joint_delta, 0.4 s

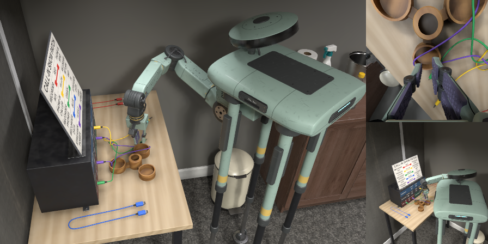R joints -1 109 -83 118 -71 96 -5, 436 341 98, 9 -13 -99, 82 57 0, 19. Torso joints 610. Base. Camera -558 1023 1154, 57 -54 -62, -67 -74 3

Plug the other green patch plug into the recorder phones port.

R588514486467529496638500 B500500500
